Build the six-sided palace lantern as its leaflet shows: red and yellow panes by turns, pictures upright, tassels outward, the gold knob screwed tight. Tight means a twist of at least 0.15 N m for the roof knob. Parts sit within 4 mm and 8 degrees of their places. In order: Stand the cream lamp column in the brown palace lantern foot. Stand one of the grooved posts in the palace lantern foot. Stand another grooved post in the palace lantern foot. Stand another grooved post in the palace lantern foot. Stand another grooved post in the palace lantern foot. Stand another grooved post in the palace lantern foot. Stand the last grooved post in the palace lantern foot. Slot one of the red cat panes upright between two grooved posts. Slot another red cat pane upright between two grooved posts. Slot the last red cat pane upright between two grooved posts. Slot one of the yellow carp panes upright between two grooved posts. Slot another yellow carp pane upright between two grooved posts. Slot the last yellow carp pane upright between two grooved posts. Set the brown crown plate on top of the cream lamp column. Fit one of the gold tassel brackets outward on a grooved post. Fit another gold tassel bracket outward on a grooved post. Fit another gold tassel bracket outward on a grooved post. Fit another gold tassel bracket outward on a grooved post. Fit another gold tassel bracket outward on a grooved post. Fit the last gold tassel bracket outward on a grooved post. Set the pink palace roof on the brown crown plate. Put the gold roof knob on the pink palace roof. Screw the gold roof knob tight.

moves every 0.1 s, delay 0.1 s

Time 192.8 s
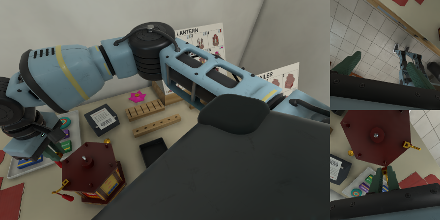C547 R423603301499600500491500400012e494538330 L393565195500600500571500571110e398541125 E455546

hold
hold
R503501499
R506503498
hold
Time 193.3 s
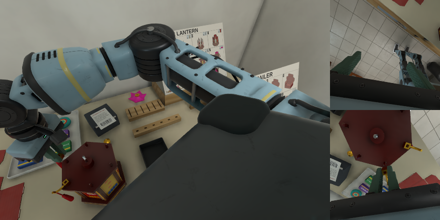C547 R423604301498600500491500400012e495539330 L393565195500600500571500571110e398541125 E455546

hold
R500500500
hold
hold
R500502500
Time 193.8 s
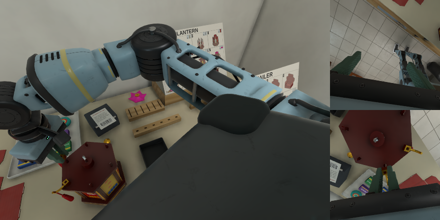C547 R424605300498600500491500400012e495539331 L393565195500600500571500571110e398541125 E455546

R500505500
R500506500
R500506500
R500506500
